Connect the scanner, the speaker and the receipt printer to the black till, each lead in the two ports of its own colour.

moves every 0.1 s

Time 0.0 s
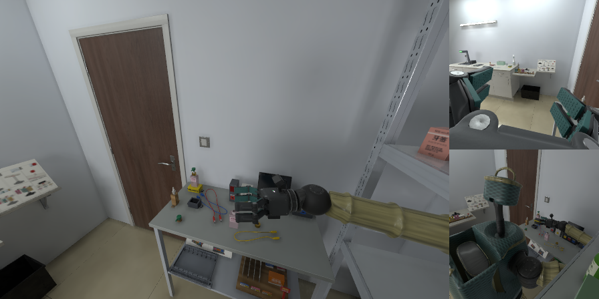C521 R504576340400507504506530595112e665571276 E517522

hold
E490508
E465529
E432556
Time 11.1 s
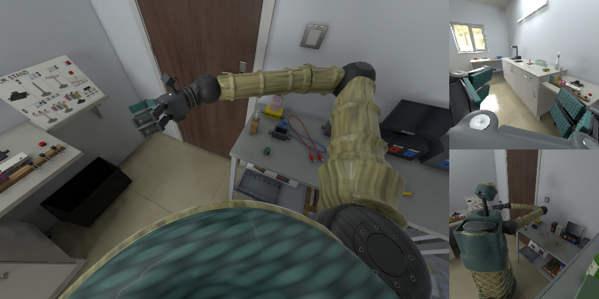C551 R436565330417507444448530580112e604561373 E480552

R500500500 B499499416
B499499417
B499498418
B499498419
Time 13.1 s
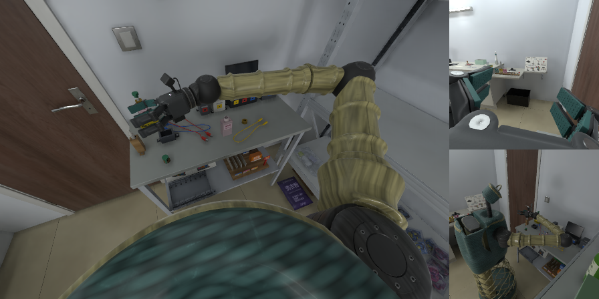C551 R436565329417507444448530580112e604561373 E480552

R500501501500500499460 B500500500
R504506508501500496460
R508512515503501492460
R509514517506502488460e509465491
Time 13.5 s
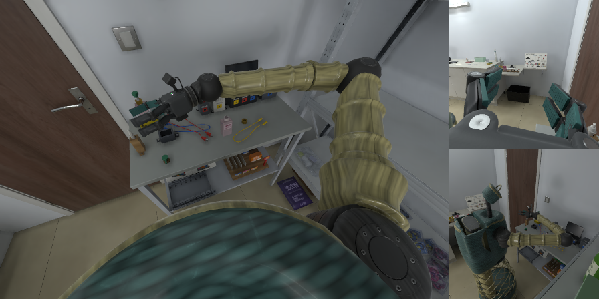C551 R438568333418513445450532581075e606556372 E480552

R508513515509503486466e505454489
R507512514510503485500e501445487
R507511513509503484500e498443486
R507511513510504484500e495443484
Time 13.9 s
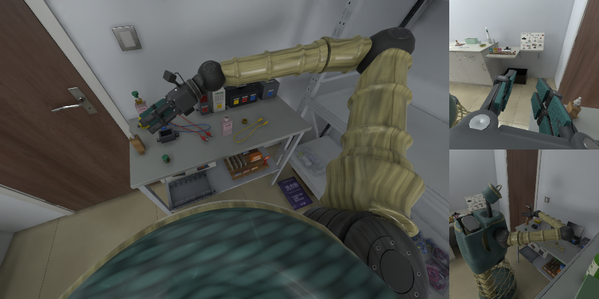C551 R441574339421536451460531587042e607536367 E480552

R507511514511505484500e491441482
R507511513511505484500e487439480
R507510513511505483500e482438477
R507511513512506483500e478437474
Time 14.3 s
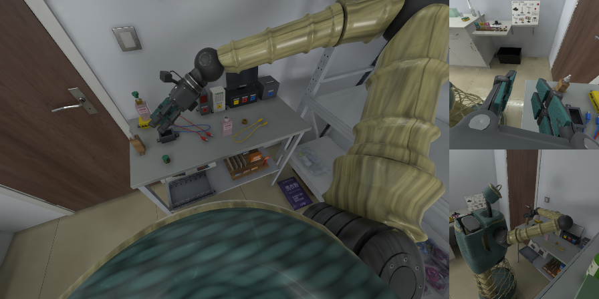C551 R445579345429560464473525593042e602512359 E480552

R508512516514507483500
R509513517515508482500
R509514518515509481500
R512519524514512481500e447433455
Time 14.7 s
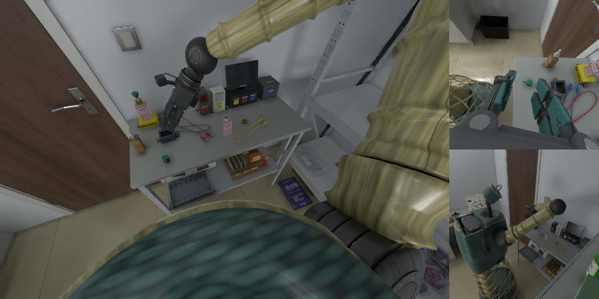C551 R449585353444582486489510599042e588483344 E480552

R516525531513515482500e442443457
R521530538509517485500e440455464
R524533542503518489500e440468474
R525536544499518493500e443481485
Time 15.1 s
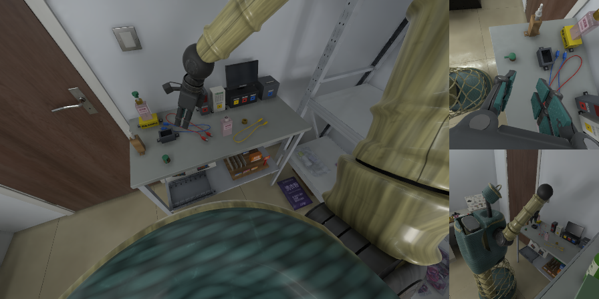C551 R458597369463593507514499599042e565465331 E480552

R524536545496518495500e448493497
R525536545490516496500e467509517
R523536543482514499500e500532542
R523537541475512499500e522551558
